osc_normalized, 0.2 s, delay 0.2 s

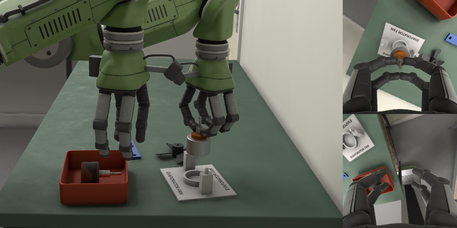R 507 48 998, 0 0 -100, -15 -99 0, 55, tips 18 -36 146, 18 35 146, -18 35 146, -18 -35 147. L 643 232 951, 0 0 -100, -63 78 0, 7, tips 19 12 130, 18 -12 130, -18 -6 129, -18 6 129. Base. Camera 614 -730 1306, -4 95 -32, 100 5 3

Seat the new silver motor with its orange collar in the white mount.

[0.000, 0.000, 0.000, 0.000, 0.000, 0.000, 0.13, 0.000, 0.000, 0.000, 0.000, 0.000, 0.000, 0.000, 0.000, 0.000, 0.000, 0.000, 0.000, -0.001, 0.001, -0.113, 0.000, 0.000, 0.000, 1.00, 0.000, 0.000, 0.000, 0.000, 0.000, 0.000, 0.000, 0.000, 0.000, 0.000, 0.000, 0.000, 0.000, 0.000, 0.000]
